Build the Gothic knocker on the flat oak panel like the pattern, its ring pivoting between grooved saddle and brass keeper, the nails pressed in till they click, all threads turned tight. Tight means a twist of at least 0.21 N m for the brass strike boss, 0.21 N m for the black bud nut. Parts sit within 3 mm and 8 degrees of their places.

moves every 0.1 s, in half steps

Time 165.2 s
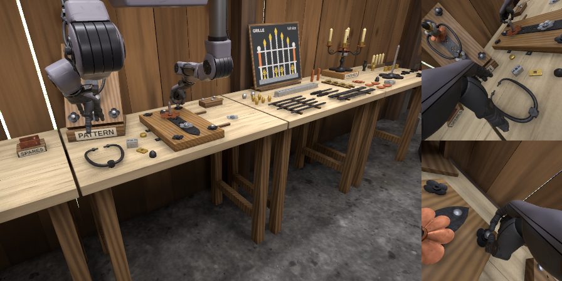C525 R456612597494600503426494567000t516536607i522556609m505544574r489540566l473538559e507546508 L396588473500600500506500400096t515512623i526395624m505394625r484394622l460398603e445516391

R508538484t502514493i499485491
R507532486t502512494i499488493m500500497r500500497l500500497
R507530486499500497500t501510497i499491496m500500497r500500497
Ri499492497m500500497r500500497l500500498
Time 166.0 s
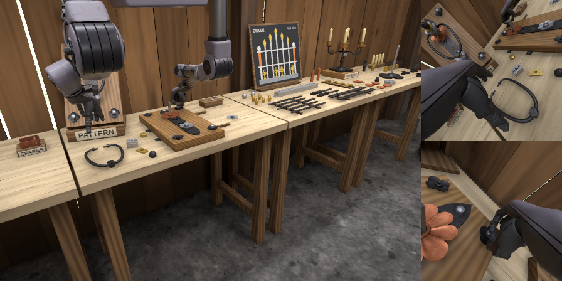C525 R456614596495600503427494568000t516541605i521551606m505543569r489540561l473538555e507547507 L396588474500600500506500400096t515512623i526395624m505394625r484394622l460398603e445516391

R496470507t499490503i501511503m500500505r500500505l500500504
R496478507m500500503r500500503
R498492504
hold
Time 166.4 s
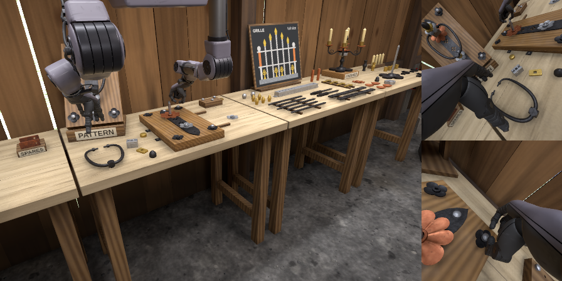C525 R456610597495600503426494568006t515531608i522561609m505543574r489540566l473538559e507546507 L396588473500600500506500400096t515512623i526395624m505394625r484394622l460398603e445516391

R500500500
R503498504i500501500
R518492518500506500500t500496500i500504500
R537484538500512500500t501495500i501506500
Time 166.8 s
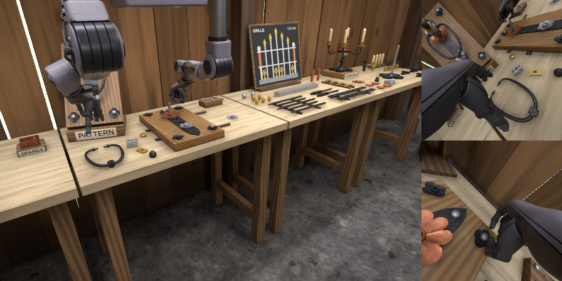C525 R457609598495600503428495569009t515530609i522563609m505543574r489540566l473538559e508546508 L396588473500600500506500400096t515512623i526395624m505394625r484394622l460398603e445516391

R557482560500518500500
R568484570500520500500
R574486575500522500500t500499500
R574486575500522500500
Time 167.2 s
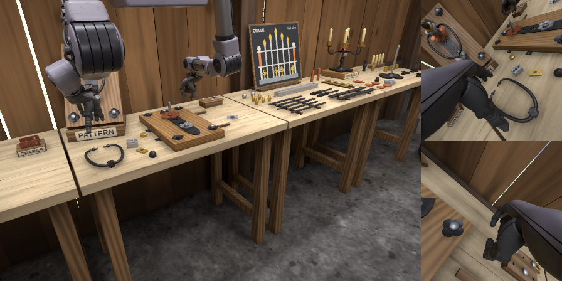C525 R471606612495600503438495578015t516526609i523568609m505543574r489540566l473538559e518545518 L396588473500600500506500400096t515512623i526395624m505394625r484394622l460398603e445516390

R577488579502524501500
R577488579502524501500
R575490578500524500500
R575492578501524498500
